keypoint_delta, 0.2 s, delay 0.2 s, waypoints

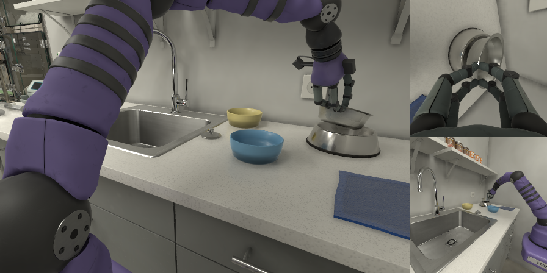R 344 103 593, 48 80 35, 65 -60 48, 0, tips 19 -6 146, 18 8 146, -18 7 146, -18 -7 146. Camera 1145, 0 32 95, 100 -1 0

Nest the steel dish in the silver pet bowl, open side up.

R509506505501499501501499501t500513493i500477487m500478488r500522487
